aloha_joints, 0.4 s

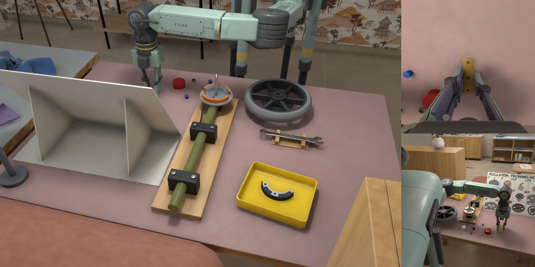R joints 20 102 90 94 78 90 85, 430 -498 818, 0 0 -100, -32 -95 0, 21. Torso joints 564. Base. Camera 1403 -389 1459, -75 4 -66, 7 100 -3
[0.353, 1.781, 1.562, 1.633, 1.360, 1.567, 1.484, 0.18, 0.564, 0.000, 0.000, 0.000]

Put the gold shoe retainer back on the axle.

[0.351, 1.797, 1.546, 1.628, 1.343, 1.584, 1.488, 0.00, 0.564, 0.000, 0.000, 0.000]
